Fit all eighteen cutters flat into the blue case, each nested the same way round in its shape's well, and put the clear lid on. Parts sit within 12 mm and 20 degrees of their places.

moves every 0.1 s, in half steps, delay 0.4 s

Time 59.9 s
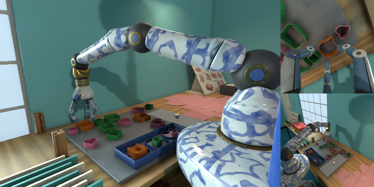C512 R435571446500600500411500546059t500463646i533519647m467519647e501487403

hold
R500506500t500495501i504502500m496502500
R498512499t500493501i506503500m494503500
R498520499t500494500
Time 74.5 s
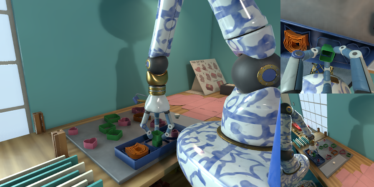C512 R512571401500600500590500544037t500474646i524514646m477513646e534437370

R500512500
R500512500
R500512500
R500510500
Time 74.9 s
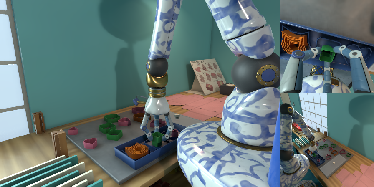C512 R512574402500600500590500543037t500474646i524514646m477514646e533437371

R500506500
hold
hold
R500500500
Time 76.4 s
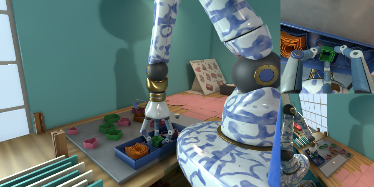C512 R512577402500600500590500543041t500472646i526515646m476514646e530439373

R500458500
R492456503500496500500
R473466509500488500500
R432476523501470498500
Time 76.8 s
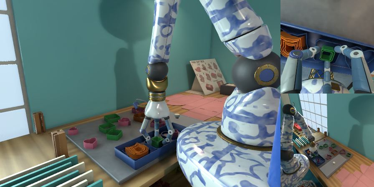C512 R512576402500600500590500543045t500470646i527515646m474515646e530439373

R396482536501454498500
R381486540500448500500
R382488541499446502500
R385492540499446502500
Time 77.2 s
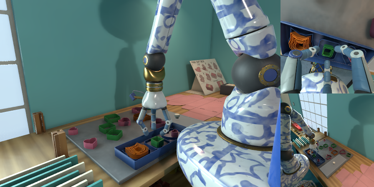C512 R508568403499600500587500549047t500469646i527515646m473516646e535436368

R384494542499448502500
R382498541501448503500
R382502541501448503500
R383504539501448503500
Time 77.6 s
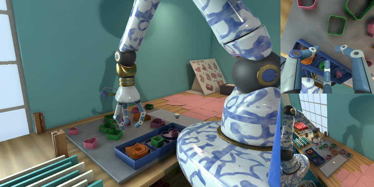C512 R483565411501600500562500579047t500469646i527515646m473516646e525442371

R385508540501448503500
R384512542501448503500
R385514540501448503500
R399512536500454504500
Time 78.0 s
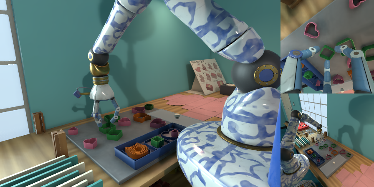C512 R458565419501600500528500596047t500469646i527515646m473516646e512453377

R418512528500464504500
R450516519501478503500
R475520510499488502500
R488512505
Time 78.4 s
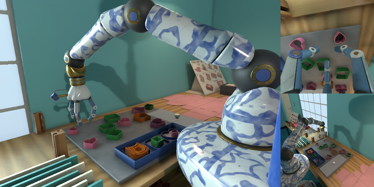C512 R437567427502600500494500600047t500469646i527515646m473516646e500473387

R496504503
hold
hold
R498508499t500501500i498499500m501499500
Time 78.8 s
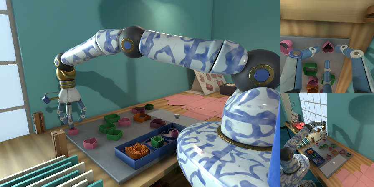C512 R425570431501600500475501597047t500469646i527515646m473516646e495491393

R496516498t500504500i497498500m503498500
R496522498t500500501i499500500m501500500
R498528499t500501500i498499500m501499500
R500530500t500499500i500501500m499500500
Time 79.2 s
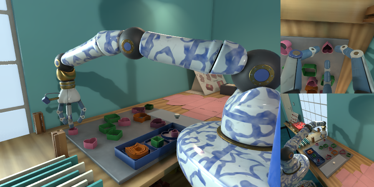C512 R424571431500600500475500597047t500469646i527515646m473516646e495492394

R500528500t500502500i498499500m501499500
R501518498
R500506500t500501500
Rt500501500i498499500m502499500
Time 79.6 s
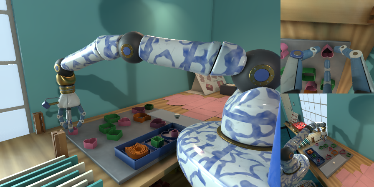C512 R424575430501600500475500597043t500470647i525514646m475515646e494495394

Ri499499500m501500500
Rt500502500i499499500
Rt500504500i496498500m503498500
Rt500504500
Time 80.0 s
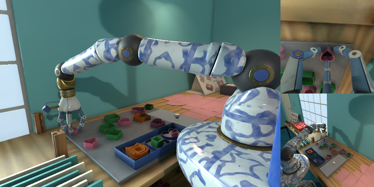C512 R424579430500600500475500597040t500472646i524514646m475514646e494497394

Rt500504500i496498500
Rt500504500i497498500m503498500
Rt500504500m503498500
Rm503498500
Rt500502499i497498499m502499499
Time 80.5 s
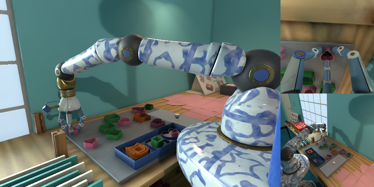C512 R424579430500600500475500597032t500476646i520512646m478512646e494497394

Rt500505498i492496497m506497497
Rt500507497i490494495m509495496
hold
Ri492495496
Rt500505498i493497497m507497497
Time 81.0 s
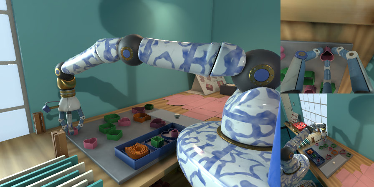C512 R424579430500600500475500597028t500479647i518510647m480511647e494497394

Rt500504498i495498498m505497498
hold
R500496500
R500476500
R503454499
